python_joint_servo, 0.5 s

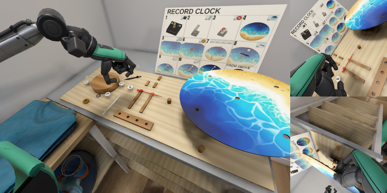R joints 123 115 -116 137 -50 42 -63, 425 -219 124, 48 85 21, 16 15 -98, 0, tips 15 39 124, 20 51 126, 4 51 124, -13 50 121, -27 59 109. L joints 141 89 -111 128 97 -65 5, 457 259 126, 1 0 -100, -82 57 -1, 19, tips 17 -23 107, 17 -71 108, 6 -44 74, -10 -40 66, -21 -39 59. Torso joints 150. Base. Head 23 32. Camera 191 35 369, 62 33 -71, 38 -92 -10
right.servo_j([2.146, 2.015, -2.019, 2.388, -0.876, 0.729, -1.106])
right.gripper.move(0.000)
right.move_thumb(0.015, 0.039, 0.124)
right.move_index(0.020, 0.051, 0.126)
right.move_middle(0.004, 0.051, 0.124)
right.move_ring(-0.013, 0.050, 0.121)
right.move_little(-0.027, 0.059, 0.109)
left.servo_j([2.455, 1.556, -1.929, 2.230, 1.687, -1.128, 0.095])
left.gripper.move(0.019)
left.move_thumb(0.017, -0.023, 0.107)
left.move_index(0.017, -0.071, 0.108)
left.move_middle(0.006, -0.044, 0.074)
left.move_ring(-0.010, -0.040, 0.066)
left.move_little(-0.021, -0.039, 0.059)
torso.move(0.150)
base.move(0.000, 0.000, 0.000)
head.move(0.399, 0.559)

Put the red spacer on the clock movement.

right.servo_j([2.068, 1.840, -2.046, 2.435, -1.038, 0.538, -0.915])
right.move_thumb(0.019, 0.073, 0.106)
right.move_index(0.020, 0.032, 0.116)
right.move_middle(0.004, 0.048, 0.123)
right.move_ring(-0.012, 0.047, 0.120)
left.servo_j([2.455, 1.557, -1.929, 2.233, 1.683, -1.130, 0.100])
left.move_index(0.017, -0.070, 0.108)
left.move_little(-0.021, -0.039, 0.060)
